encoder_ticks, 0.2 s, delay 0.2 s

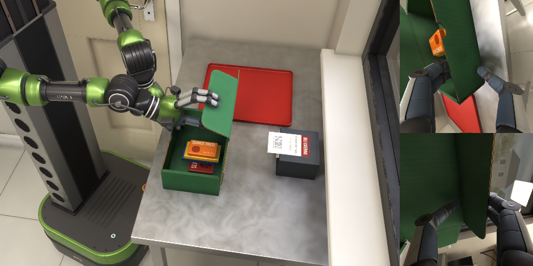R joints -24 -15 105 -9 -29 9, 556 -27 237, 92 34 19, -19 -3 98, 28, tips 0 -21 145, 12 25 147, -12 24 147. L joints -42 -14 104 -3 -86 34, 403 14 58, 70 -9 -71, -70 9 -71, 40, tips 0 29 145, 12 -28 146, -12 -28 147. Torso joints 813. Base. Camera 860 -677 985, -31 57 -76, 89 46 -1
1773,1877,3240,1940,1718,2145,28,0,-21,145,12,25,147,-12,24,147,1573,1890,3233,2016,1068,2440,40,0,29,145,12,-28,146,-12,-28,147,813,0,0,2048

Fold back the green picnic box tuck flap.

1769,1853,3324,1999,1430,2101,21,0,-24,146,12,21,146,-12,23,147,1574,1890,3235,2016,1067,2439,40,0,30,145,12,-27,146,-12,-27,147,813,0,0,2048
